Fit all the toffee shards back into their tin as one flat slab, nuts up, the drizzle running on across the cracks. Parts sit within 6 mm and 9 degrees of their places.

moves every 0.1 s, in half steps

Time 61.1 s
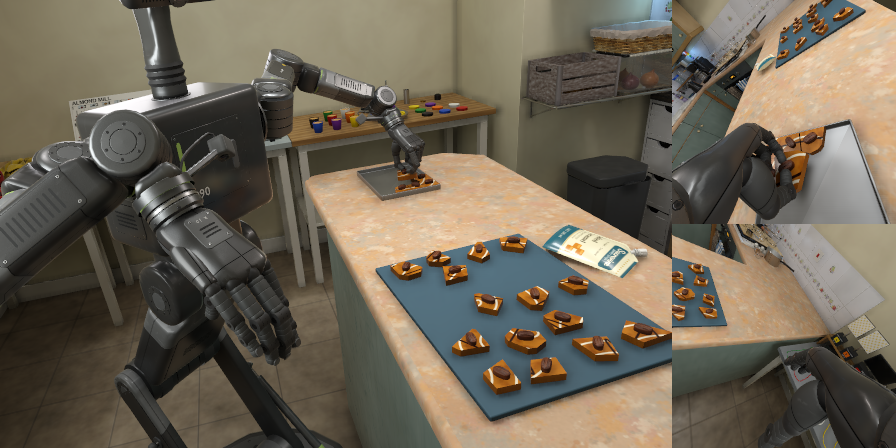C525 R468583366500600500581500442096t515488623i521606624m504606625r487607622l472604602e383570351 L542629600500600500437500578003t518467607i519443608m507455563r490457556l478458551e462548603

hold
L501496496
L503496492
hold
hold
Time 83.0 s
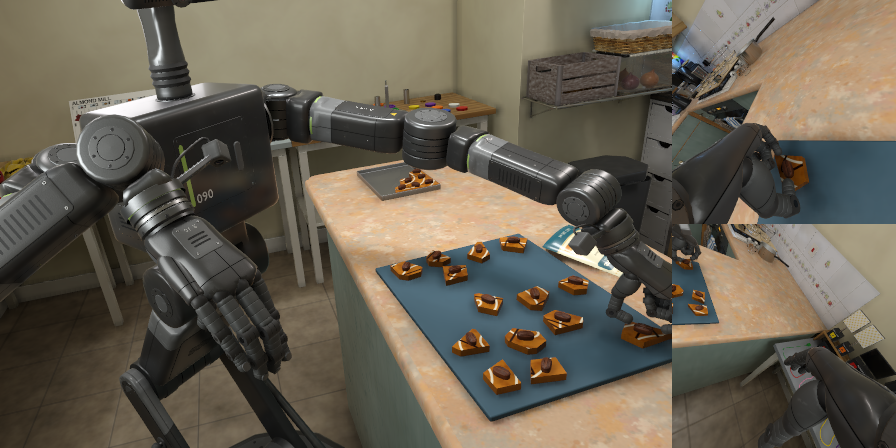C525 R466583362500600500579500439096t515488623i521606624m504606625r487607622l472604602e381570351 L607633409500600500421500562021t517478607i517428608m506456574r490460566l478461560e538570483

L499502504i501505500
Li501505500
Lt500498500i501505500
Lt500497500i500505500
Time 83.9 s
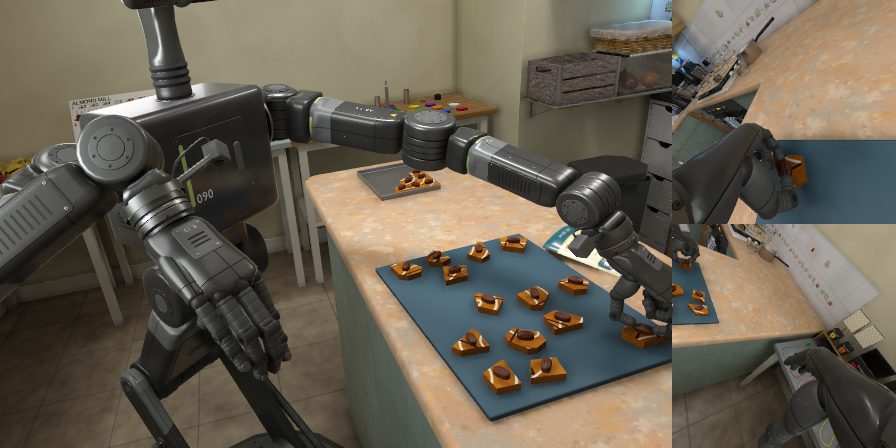C525 R466583362500600500579500439096t515488623i521606624m504606625r487607622l472604602e381570351 L607633409500600500421500562012t517474606i518437608m506456574r490460566l478461559e538570483

L496464516500496500500t501493497i502507496
L489454541500486500500m500500497r500500497l501499497
L482456572500476500500t500492497i502510496m500500497r500500497l501499497
L476470602500464500500m500500497r500500497
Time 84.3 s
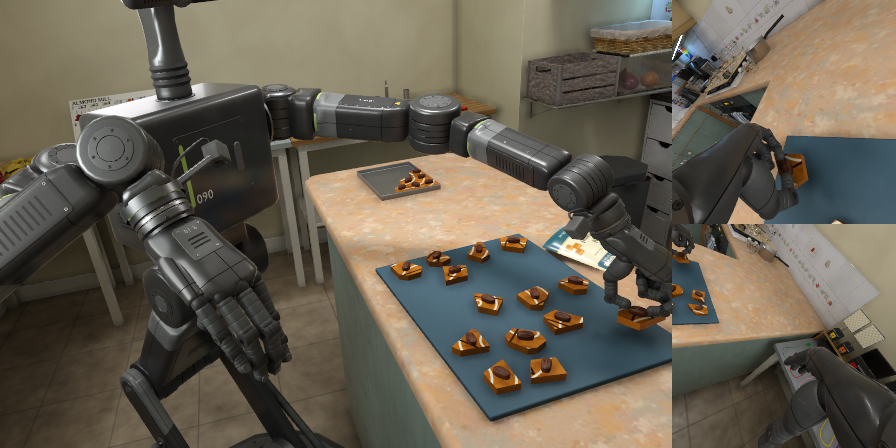C525 R466583361500600500579500439096t515488623i521606624m504606625r487607622l472604602e381570351 L605626415500600500417500555010t518472607i519437608m506456570r490460562l479460555e543564495

L469482621500458500500m500500497r500500497l500500498e526458622
L466492634500452500500
L462496639499448502500m500500497r500499497l500500498
L461500641499446502500
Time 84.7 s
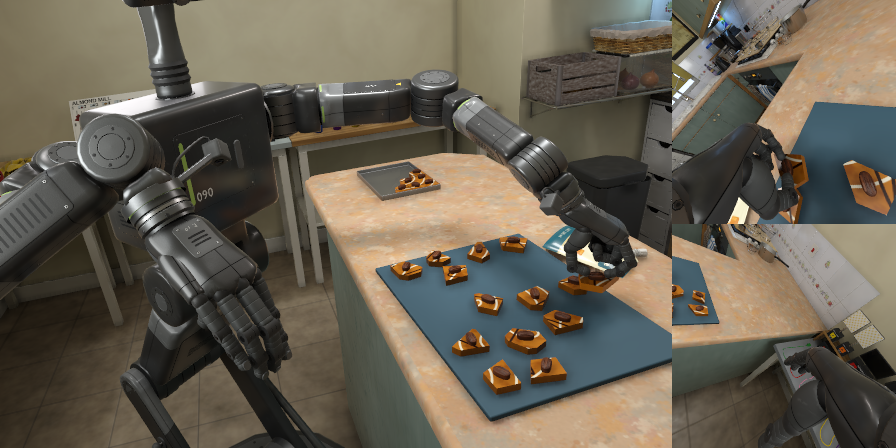C525 R466583362500600500579500439096t515488623i521606624m504606625r487607622l472604602e380569351 L599624439501600500404501528010t518472608i518437609m506456566r490460559l479460553e547558519

L459498641499446502500
L457498642502448501500t500492496i501510495m500499498r500499499l500499499e486490597
Re503504499 L455498641501448503500e480490595
L453498640501448503500e476496589
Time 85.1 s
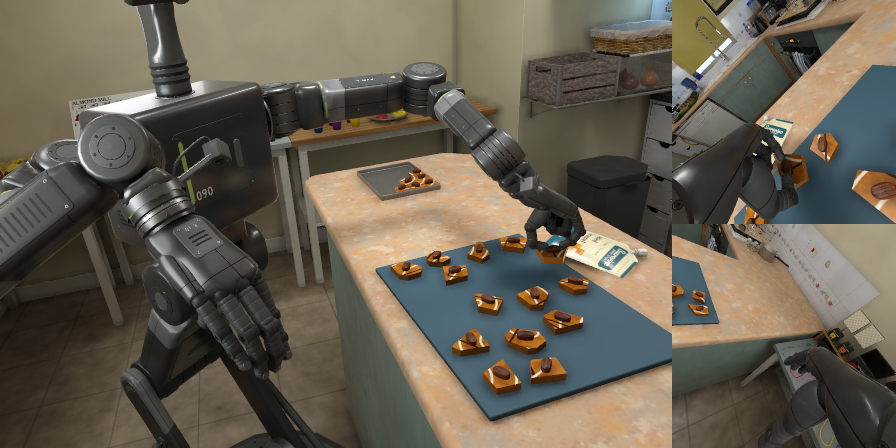C525 R466583362500600500579500439096t515488623i521606624m504606625r487607622l472604602e380569351 L591624466501600499400501494011t518472608i518437609m506455564r490459557l478459552e544556539

L452502638501446503500m500500499r499499499l500499499e471502592
L448496636502446501500e465500590
L444498635502446501500e461502584
L441498632501448503500
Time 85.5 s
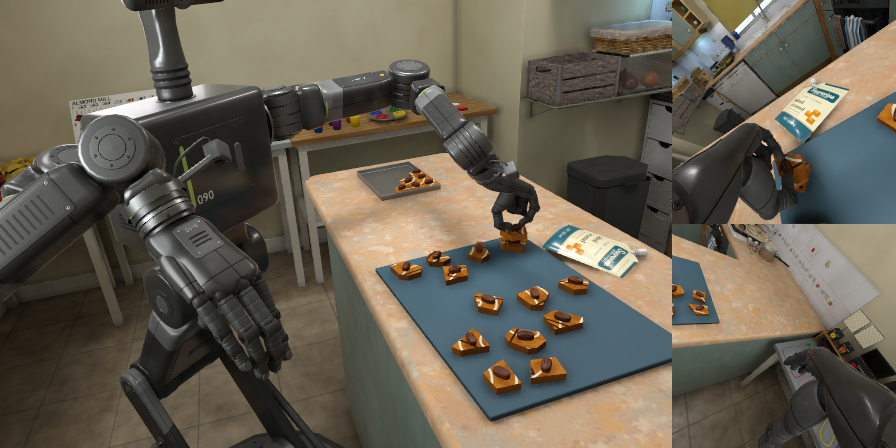C525 R466583362500600500579500439096t515488623i521606624m504606625r487607622l472604602e381570351 L582624492501600499408501460011t518472608i518437609m506455563r490458556l478458551e538557556

L439500631501448503500
L437500630501448503500
L433500631502446501500
L433498627502446501500
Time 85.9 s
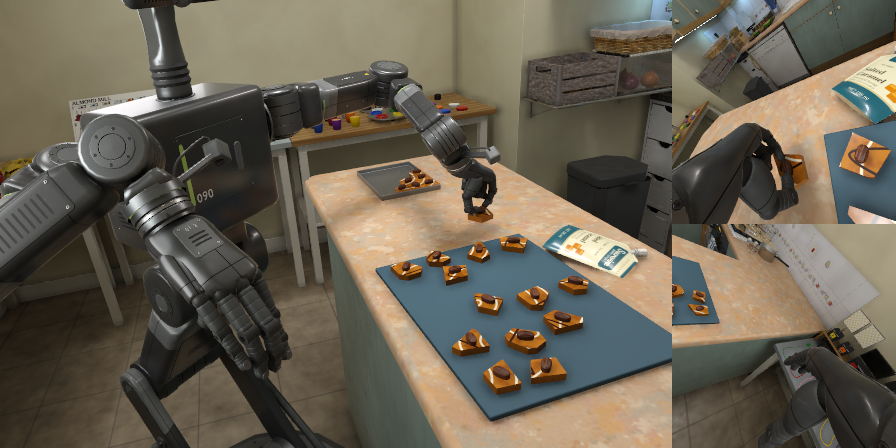C525 R466583362500600500579500439096t515488623i521606624m504606625r487607622l472604602e381570351 L570624516501600499427500431011t518472608i518437609m506455563r490458556l478458551e526558573

L428500627501446503500
L427500624501446503500
L423500623501448503500e405504568
L422498621501448503500e399506566
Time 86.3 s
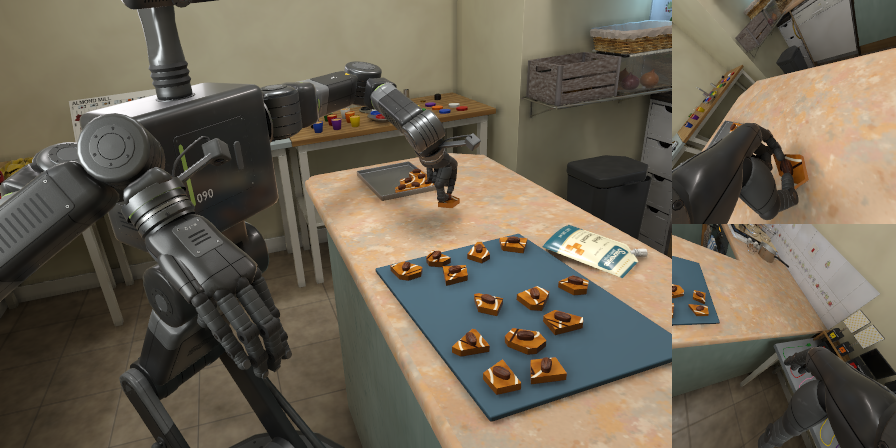C525 R466583362500600500579500439096t515488623i521606624m504606625r487607622l472604602e381570351 L556624540501600499456500410011t518472608i518437609m506455563r490458556l478458551e511559586

L418498619501448503500e391506560
L417498617502448501500e388496551
L417500617502448501500e389472541
L417500617500448500500e386458533
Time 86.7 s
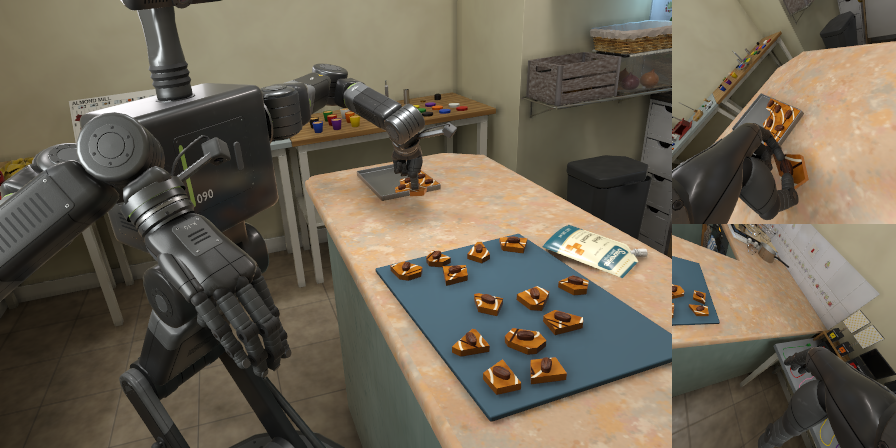C525 R466583362500600500579500439096t515488623i521606624m504606625r487607622l472604602e381570351 L540624563501600500489500401011t518472608i518437609m506455563r490458556l478458551e489558597

L422502610500450500500e392466522
L429508595500456500500e403480514
L440516576501464503500e427492507
L463518550501476503500e456498503
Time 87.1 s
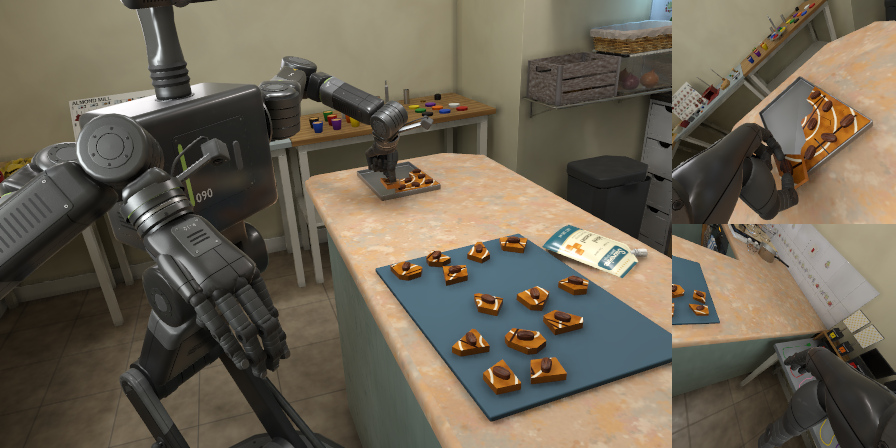C525 R466583362500600500579500439096t515488623i521606624m504606625r487607622l472604602e381570351 L525626583501600499518499402011t518472608i518437609m506455563r490458556l478458551e470553600

L482518527502486501500
L495512509
hold
hold
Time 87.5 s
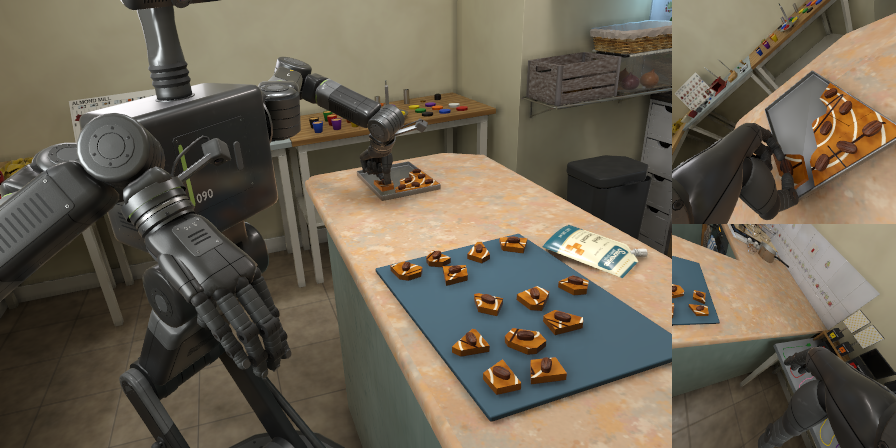C525 R466583362500600500579500439096t515488623i521606624m504606625r487607622l472604602e381570351 L523629586500600500524500403011t518472608i518437609m506455563r490458556l478458551e467553600

hold
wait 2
L502498494
L503498492
L503498492t499492495r500499500
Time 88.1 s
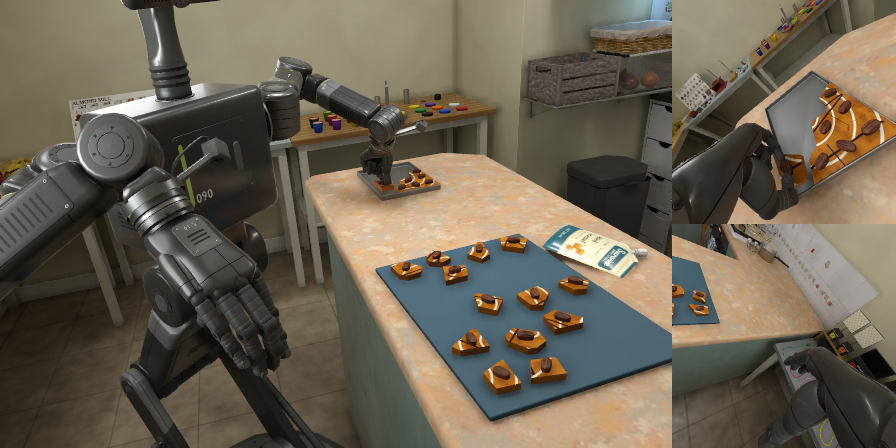C525 R466583362500600500579500439096t515488623i521606624m504606625r487607622l472604602e381570351 L523629586500600500524500403011t518472608i518437609m506455563r490458556l478458551e468553600

hold
hold
hold
L503504499500502500500
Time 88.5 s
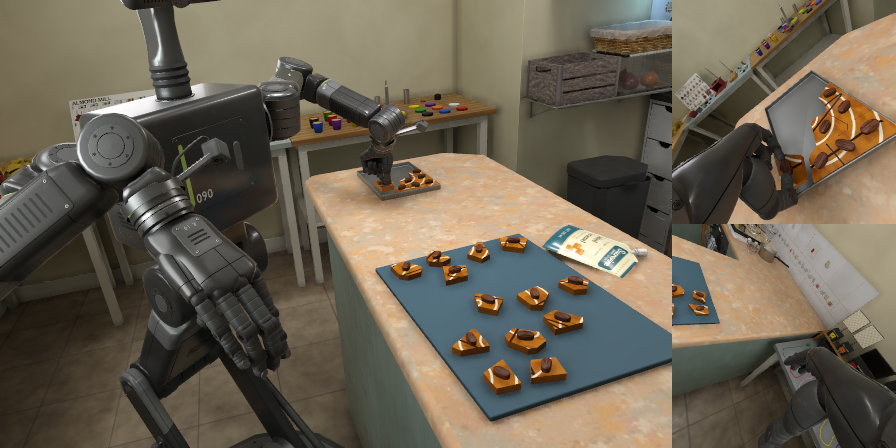C525 R466583362500600500579500439096t515488623i521606624m504606625r487607622l472604602e381570351 L523629585500600500524500403010t517472607i518437609m506455563r490457556l478458551e468553600

L503510497499506502500
L503516497
L501518498
L501518496
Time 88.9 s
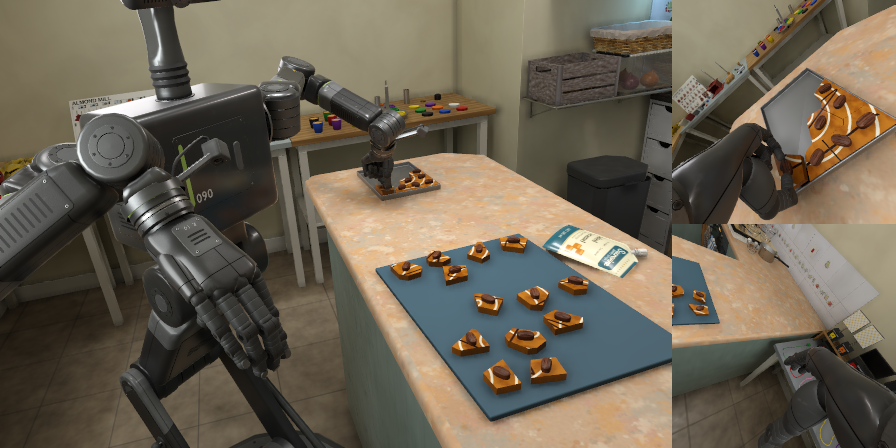C525 R466583362500600500579500439096t515488623i521606624m504606625r487607622l472604602e381570351 L523632585500600500522500402010t517472607i518437609m506455563r490457556l478458551e469553600

L501514496
L502508494
L501504496
L503502497
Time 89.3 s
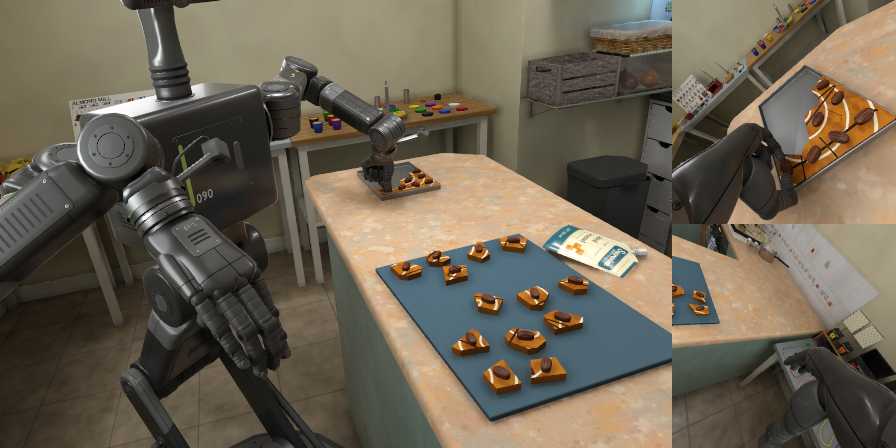C525 R466583362500600500579500439096t515488623i521606624m504606625r487607622l472604602e381570351 L523634585500600500522500402010t517472607i518437609m506455563r490457556l478458551e471554600

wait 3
L501502498t500495497i502508496
Lt500498499i501503499
Lt500501500i500499500
L501500498t500502500
L501498498t499503500i499498500
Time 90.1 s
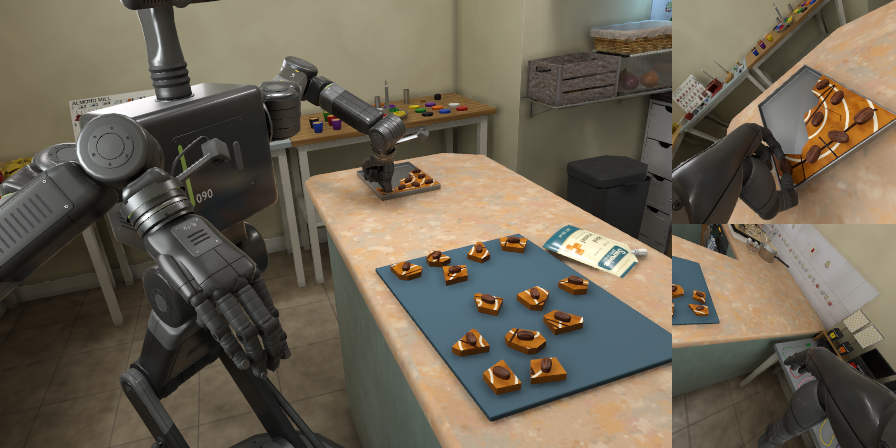C525 R466583362500600500579500439096t515488623i521606624m504606625r487607622l472604602e381570351 L523634585500600500522500402012t517473607i518436609m506455563r490457556l478458551e471554600

L501492498t499503500i499497500
L501480498t499505500i499493500m500500502r500501501l500501501
L504470495500502500500t500502500i499495499m500501506r500502504
L514464480500512500500i500497499r500501503l501502505
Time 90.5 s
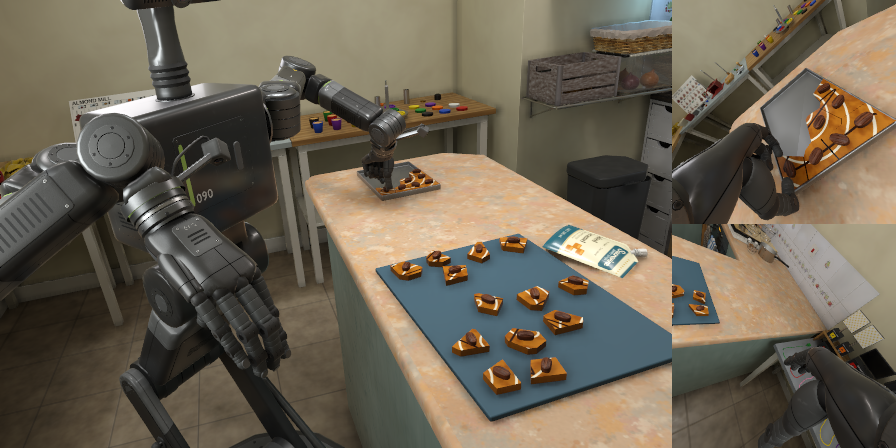C525 R466583362500600500579500439096t515488623i521606624m504606625r487607622l472604602e381570351 L524631585500600500521500402019t516477607i517430608m506456567r490459559l478459552e470553600

L530464460500524500500m500500506r500501507l501501504
L550472433500542500500m500500506e546502496
L564480413500554500500r500501505l501501503e567510491
L571488400501562498500r500500502e577510488
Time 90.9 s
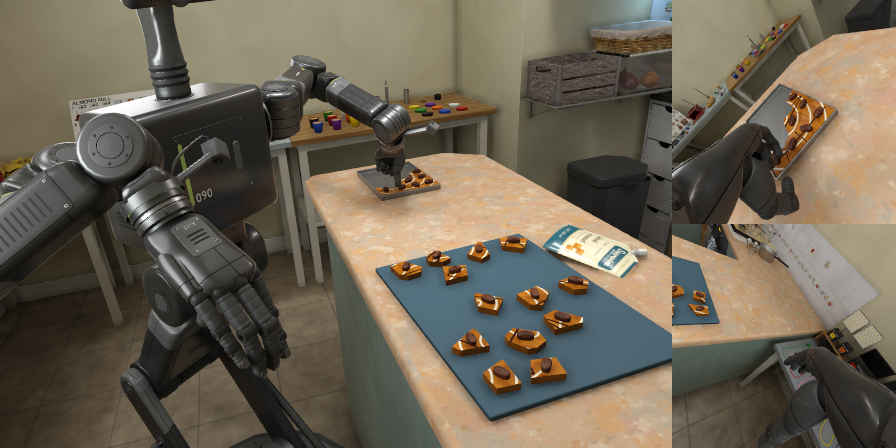C525 R466583362500600500579500439096t515488623i521606624m504606625r487607622l472604602e381570351 L533626572499600500492500400019t517477607i517429608m506456573r490460565l479461557e478553599

L571494398501564498500m500500501r500500502l500501502e581508483
L568498395500566500500r500500501l500500502e583508477
L566498396500564500500e580510474
L563498397500564500500
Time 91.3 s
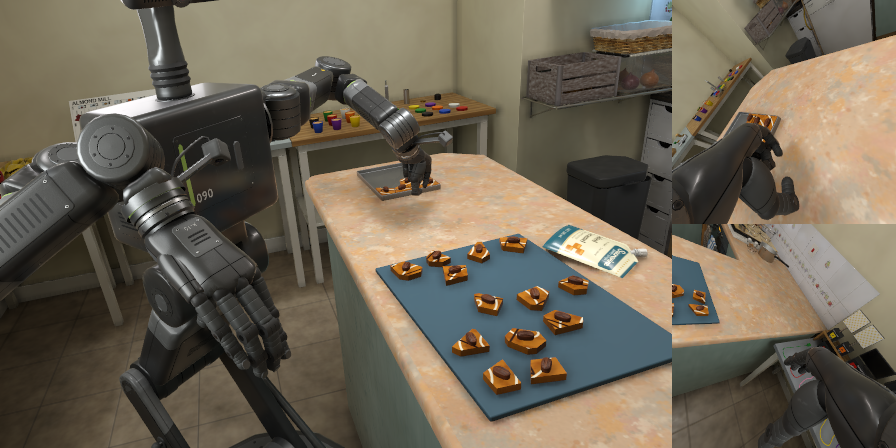C525 R466583362500600500579500439096t515488623i521606624m504606625r487607622l472604602e381570351 L546625552500600500451500413019t517477607i517429608m506456574r490460566l479461559e494555595

L561496397498564499500
L558500393498566499500
L554500392498566499500
L551498391501566498500
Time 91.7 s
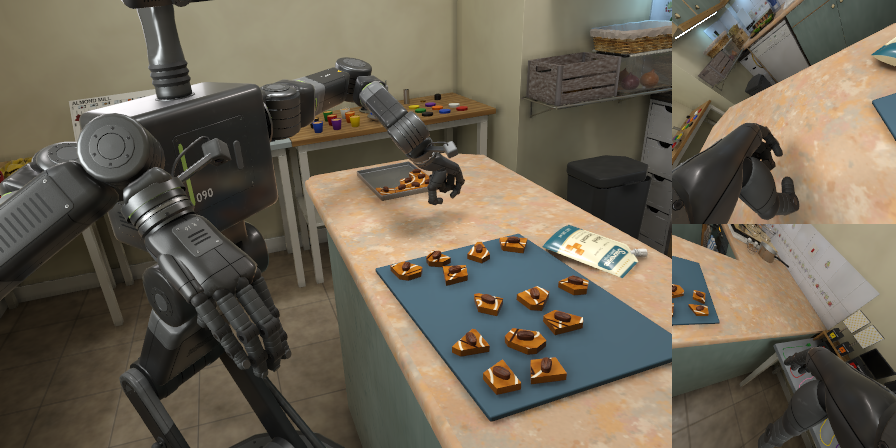C525 R466583362500600500579500439096t515488623i521606624m504606625r487607622l472604602e381570351 L558626532499600500419499442019t517477607i517429608m506456574r490460566l479461559e507556589

L546498391501566498500
L542498390500566500500
L539498388498566499500
L533498386498566499500
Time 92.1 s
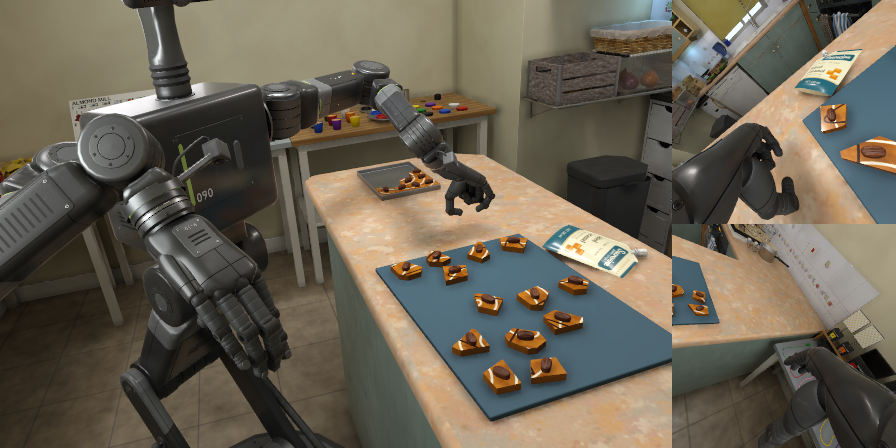C525 R466583362500600500579500439096t515488623i521606624m504606625r487607622l472604602e381570351 L566625511500600500402500482019t517477607i517429608m506456574r490460566l479461559e518558581

L527498386498566499500
L522498387498566499500
L518498385498566499500
L513498383498566499500
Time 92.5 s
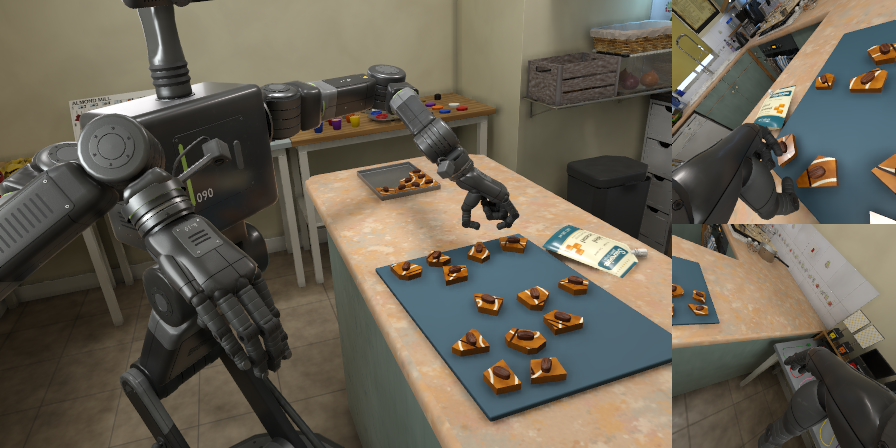C525 R466583362500600500579500439096t515488623i521606624m504606625r487607622l472604602e381570351 L570625489500600500403500526019t517477607i517429608m506456574r490460566l479461559e527561572

L507498381500566500500e547500441
L503498380500566500500
L501496381498566499500
L494498383498566499500
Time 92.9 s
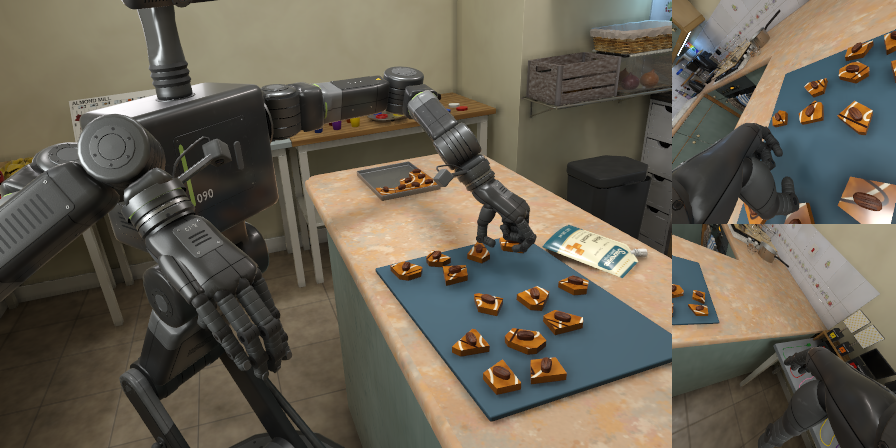C525 R466583362500600500579500439096t515488623i521606624m504606625r487607622l472604602e381570351 L571625466500600500424500565019t517477607i517429608m506456574r490460566l479461559e536561560

L490498381498566499500
L486498380498566499500
L486498382498564499500
L482498381498566499500e530502394
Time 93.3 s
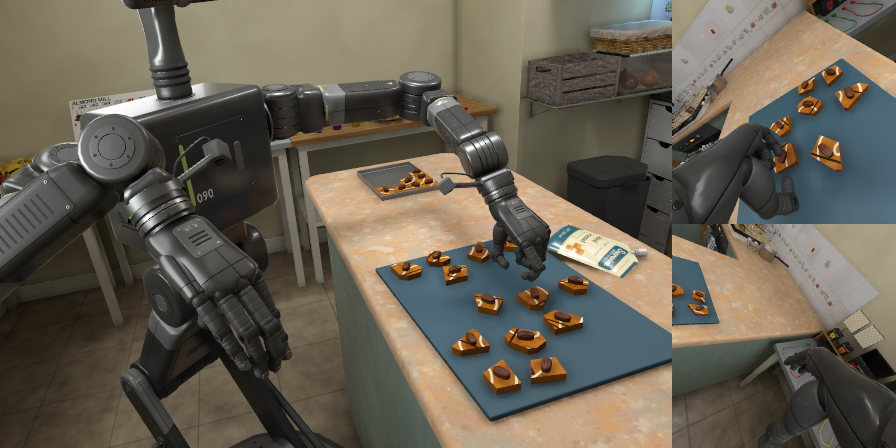C525 R466583362500600500579500439096t515488623i521606624m504606625r487607622l472604602e381570351 L569625443500600500458500591019t517477607i517429608m506456574r490460566l479461559e543562543

L480498380501564498500e524504387
L479500382501564498500e517510385
L476504385500562500500
L479510401498556499500
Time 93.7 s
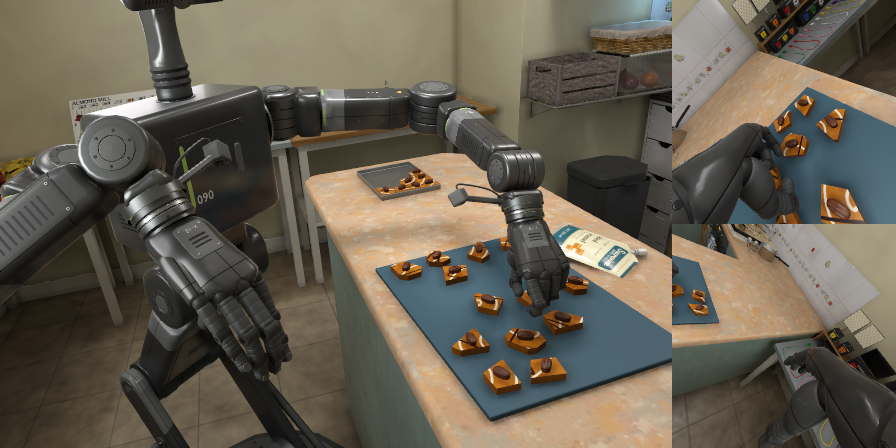C525 R466583362500600500579500439096t515488623i521606624m504606625r487607622l472604602e381570351 L565626420499600501498499600019t517477607i517429608m506456574r490460566l479461559e547564521

L481514418498546499500
L488520451498530499500
L493520474498516499500
L498512493
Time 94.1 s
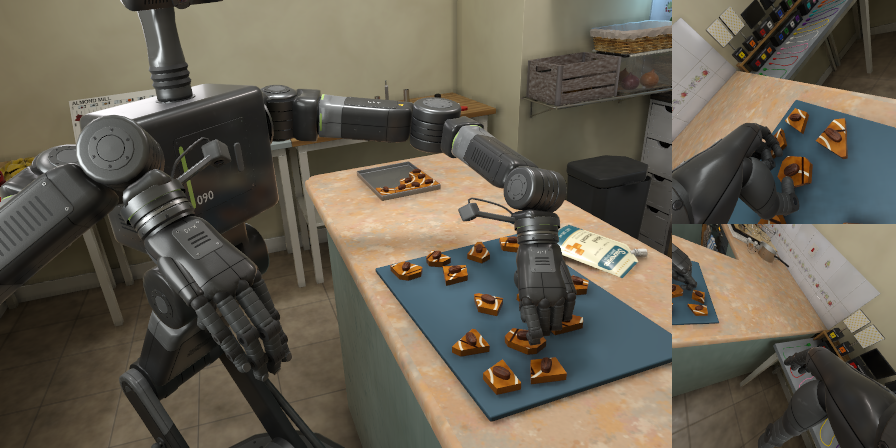C525 R466583362500600500579500439096t515488623i521606624m504606625r487607622l472604602e381570351 L563630410500600500517500599019t517477607i517429608m506456574r490460566l479461559e545570507

L497504501
hold
hold
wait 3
L498498506
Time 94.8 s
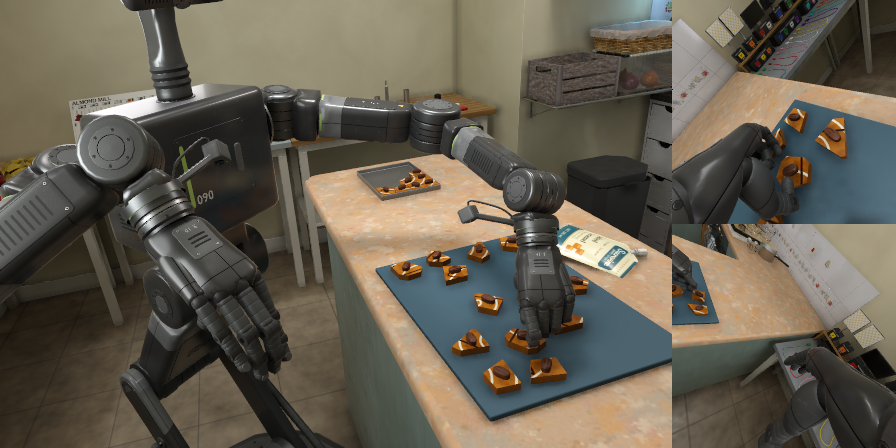C525 R466583362500600500579500439096t515488623i521606624m504606625r487607622l472604602e381570351 L563630410500600500517500599019t517477607i517429608m506456574r490460566l479461559e545570506

hold
hold
hold
L501508504500502500500t500498500i500502500
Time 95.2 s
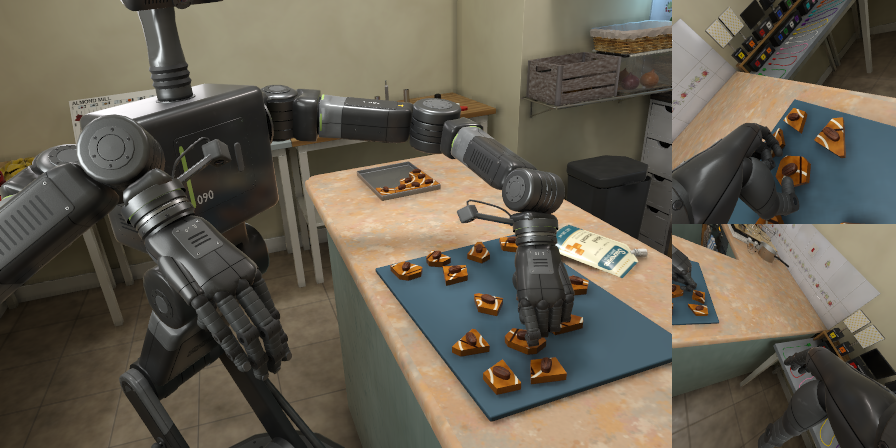C525 R466583362500600500579500439096t515488623i521606624m504606625r487607622l472604602e381570351 L563631411500600500517500599018t517477607i517430608m506456574r490460566l479461559e545570507

L501518504t501495500i501505500
L499518504
L499508502i501505500
Lt500498499i500505500
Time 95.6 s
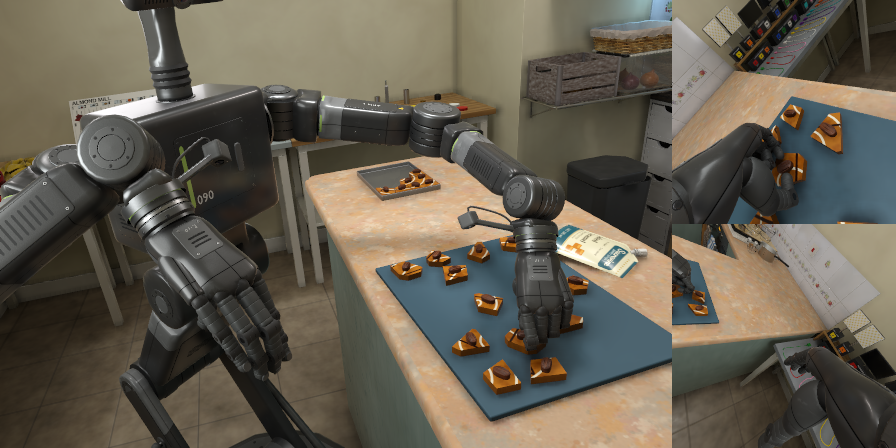C525 R466583362500600500579500439096t515488623i521606624m504606625r487607622l472604602e381570351 L563633411500600500517500598011t517472607i518435608m506456574r490460566l479461559e545572507

Li500505500
Lt500498500i500505500
Lt500497500i500505500
Lt500496500i500505500
